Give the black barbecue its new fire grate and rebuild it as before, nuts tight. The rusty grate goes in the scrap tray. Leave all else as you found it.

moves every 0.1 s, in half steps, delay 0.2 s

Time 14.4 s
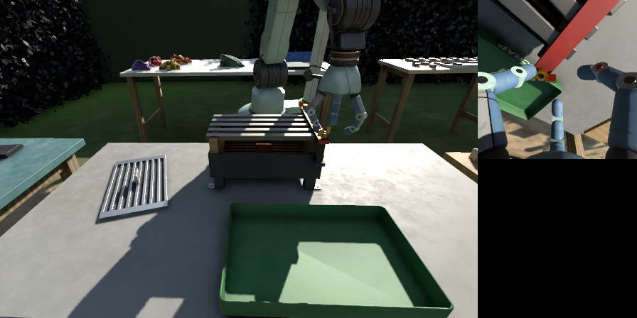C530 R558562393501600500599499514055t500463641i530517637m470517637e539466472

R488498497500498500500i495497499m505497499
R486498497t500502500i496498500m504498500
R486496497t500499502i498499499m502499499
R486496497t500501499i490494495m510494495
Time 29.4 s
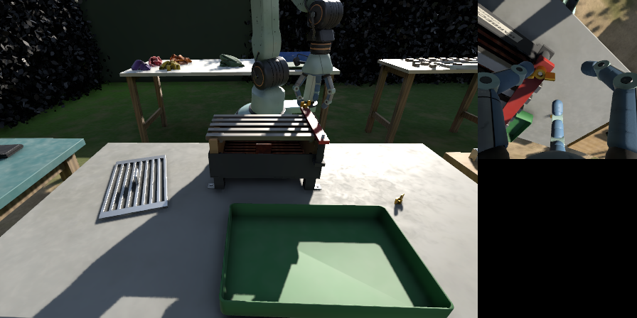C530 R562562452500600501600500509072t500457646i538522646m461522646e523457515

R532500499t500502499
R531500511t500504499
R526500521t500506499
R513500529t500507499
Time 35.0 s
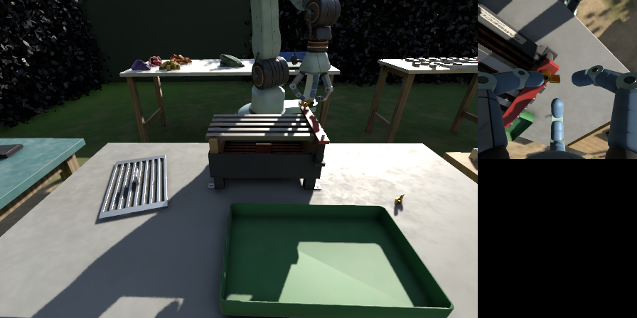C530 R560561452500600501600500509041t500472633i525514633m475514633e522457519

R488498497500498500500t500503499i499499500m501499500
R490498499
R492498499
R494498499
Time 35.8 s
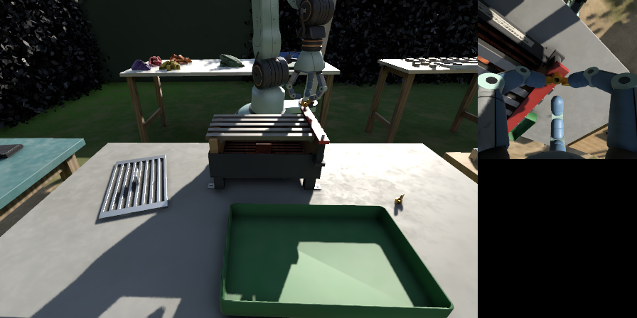C530 R555560451500600501599500511033t500475633i521512633m479512632e523457521

R500512500500510500500
R500518498500510500500
R500524500500506500500
R500522500
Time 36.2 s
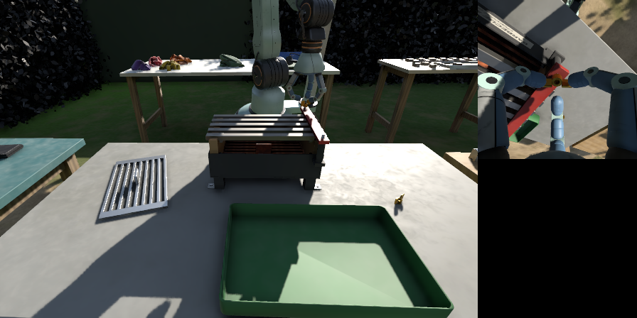C530 R555562451500600501600500506033t500475633i521512633m479512632e523457521

R500516500500502500500
R500508500
hold
hold
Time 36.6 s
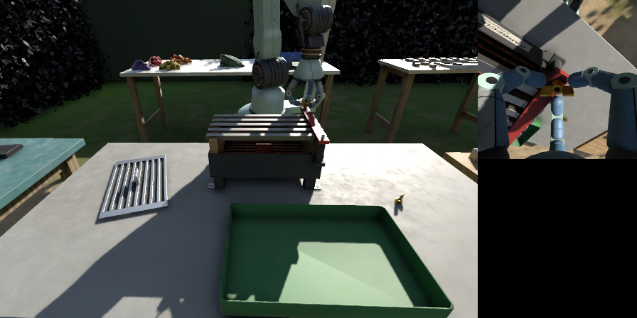C530 R555566451500600501600500504033t500475633i521512633m479512632e524457518

Rt500504500i496498500m504498500
hold
Rt500504500i496498500m504498500
Rt500504500i496498500m504498500
Ri496498500m504498500
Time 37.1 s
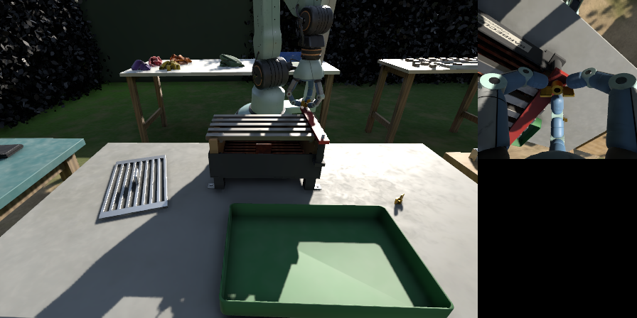C530 R555566451500600501600500504028t500478633i519511633m481511633e524457518

Rt500504500i496497500m504498500
Rt500504500i496497500m504498500
Rt500504500i496497500m504498500
Rt500504500i495498500m500500499
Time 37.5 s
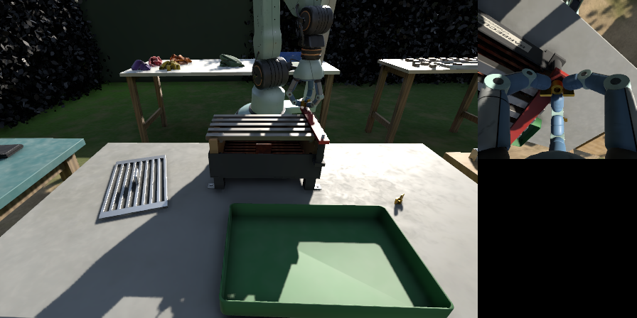C530 R555566451500600501600500504017t500483633i514508633m486508633e524457518

Rt500505500i500501500
Rt500502498i496498497m505497497
Rt500504496i492496494m510494494
Ri491495494
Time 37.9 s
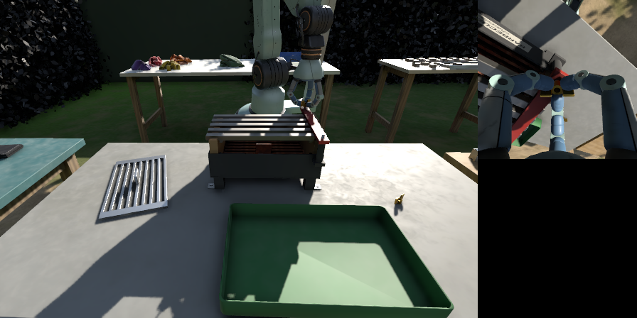C530 R555566451500600501600500504014t500486633i512506634m486508633e524457518

Rt500505497m510495495
hold
R500496500t500505497
R500490500i491497495m509494494
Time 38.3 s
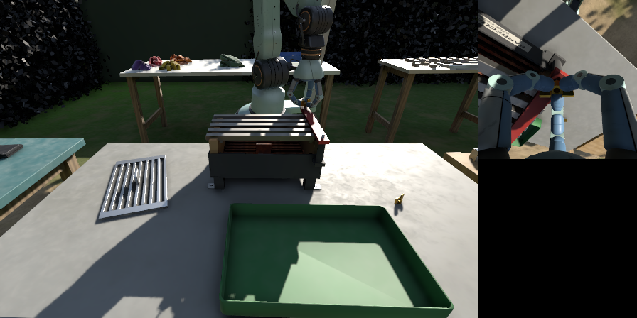C530 R555566451500600501600500504011t500486632i511505632m487507632e524457518

R500484500
R500480500i491497494m510494493
R500482500t500506496
R500486500
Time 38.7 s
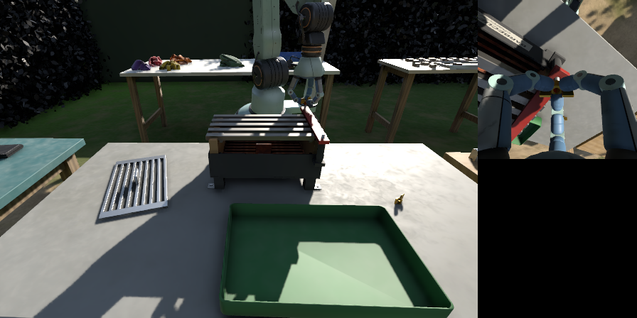C530 R555564451500600501600500504011t500486632i511505632m487507633e524457519

Rm511494493
Ri491496494
Ri490496494m511494492
hold
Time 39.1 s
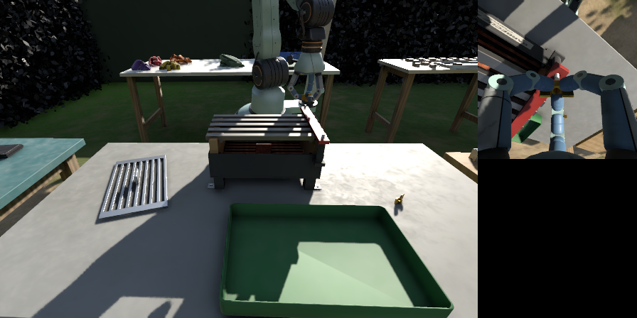C530 R555561451500600501600500504011t500486632i511505632m487507633e523457521

R498500498t500507496i490496493m511493492
R491498491m512493492
R478498482
R455498468
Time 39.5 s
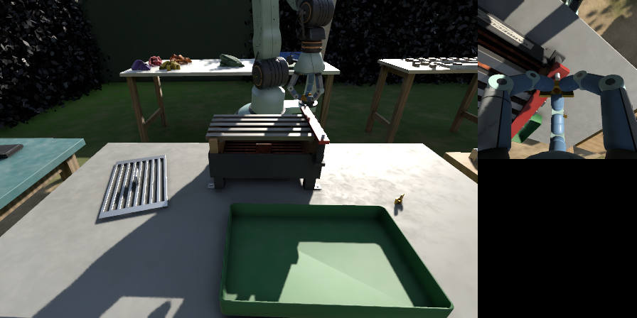C530 R555561451500600501600500504011t500487632i511505632m488507633e523457521

R432496453
R411494443
R391492438498500502500
R379492444
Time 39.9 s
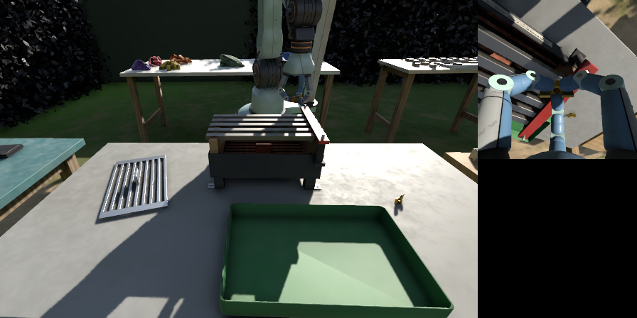C530 R543560443501600502600499504011t500487632i511505632m488507633e529457519

R374492456
R372492470
R371494482
R372498498
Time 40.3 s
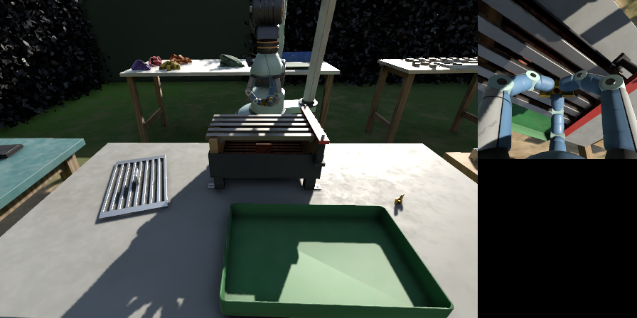C530 R517559432501600501600499503011t500487632i511505632m488507633e537457509

R372504512
R373512526
R374522538500500502500
R381540547
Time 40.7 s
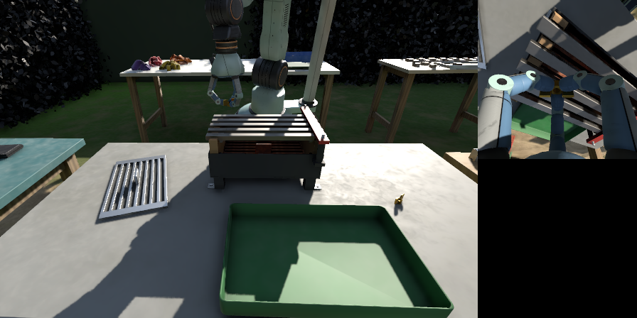C530 R492558432501600501600499503011t500487632i511505632m488507633e535458497

R395558552
R417578548
R434594542
R455600532
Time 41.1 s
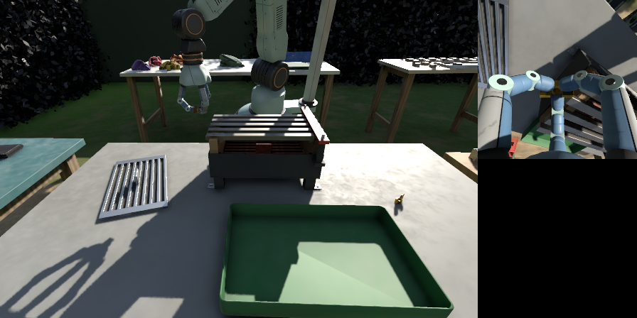C530 R465569443502600500600498503011t500487632i511505632m488507633e526460488

R470602523
R483598514
R491592507
R498584504
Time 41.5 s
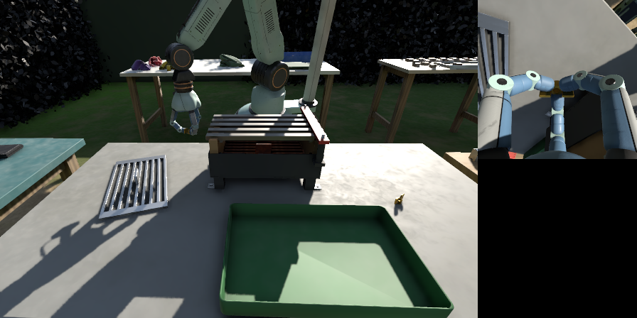C530 R456591450502600501600498503011t500487632i511505632m488507633e511465479

R500574502
R502552500498502502500
R502532500
R500514500i489497493m512492491
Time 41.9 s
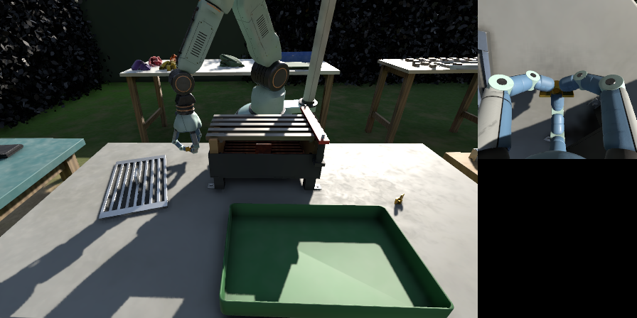C530 R455608451501600501600499503011t500487632i511505632m488507633e500473471

hold
hold
hold
R500502500
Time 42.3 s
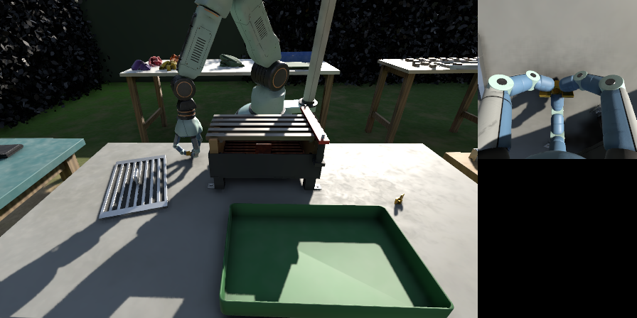C530 R455611451501600500600499503011t500487632i510506632m487507633e498475469

R500506500
R500508500
R500508500
hold
hold
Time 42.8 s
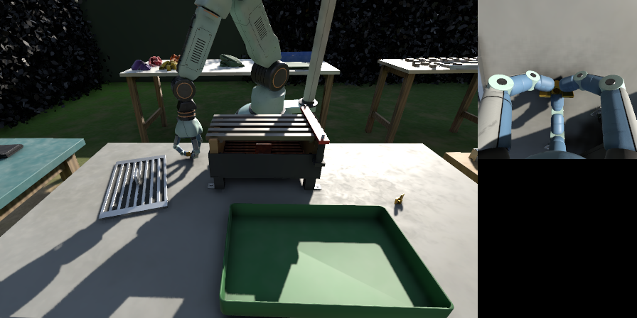C530 R455612451500600500600500503011t500487632i510506632m487507633e497475469

R500500500
hold
Rt500505497i492497496m509494494
Rt500502499i497499499m503498498
Rt500499500i501500500m499500500
Rt500497500i503502500m498501500
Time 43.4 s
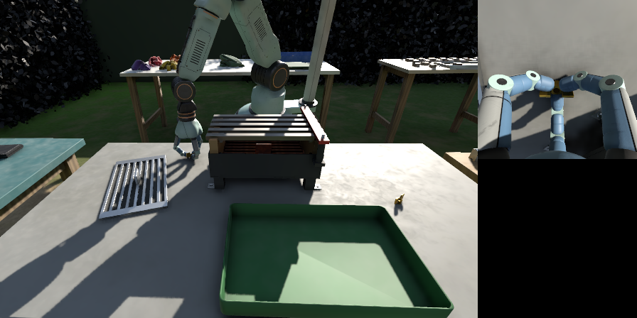C530 R455613451500600500600500503011t500487632i510506632m487507633e497476469

Rt500495499i504503499m496502499
Rt500482500i516510499m486508499
Ri516510500m485509499
Rt500489501i512507500m490506500
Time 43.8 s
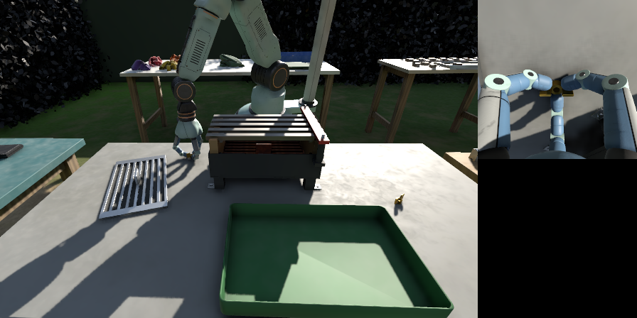C530 R455613451500600500600500503017t500484632i513507632m485508633e497476469

Rt500497500m497502500
Ri501501500
R500498500
R500490500
R500480500
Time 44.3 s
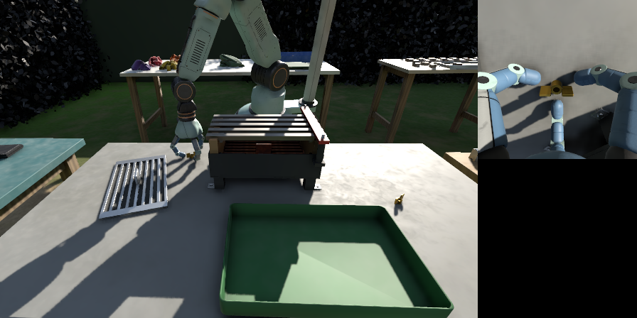C530 R455613451500600500600500503048t500468633i528516632m472516632e497475469

R500460500
R500440500
R500426500
R500418500
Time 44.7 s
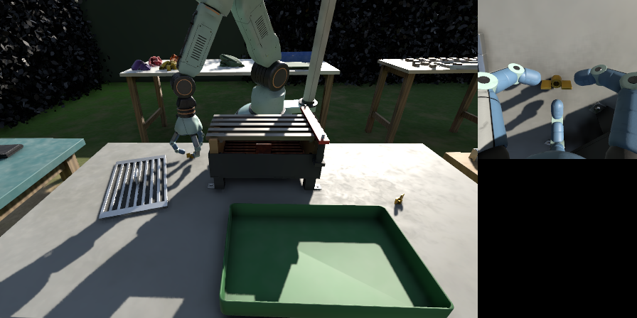C530 R455608450500600500600500503048t500468632i528516632m473515632e500473471

R500416500
R502418498
R511414495
R523414494
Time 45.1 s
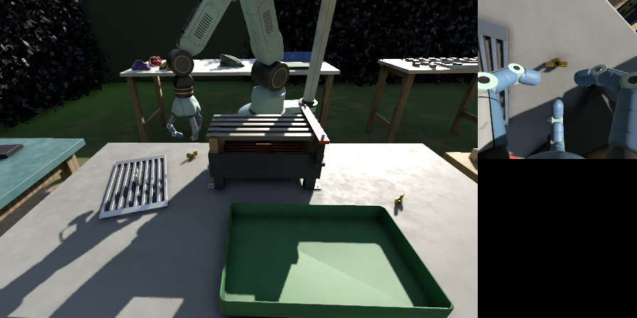C530 R455590451500600500600500503048t500468632i528516632m473515632e510466479

R541420488
R564430482
R587448476502502498500
R603466471
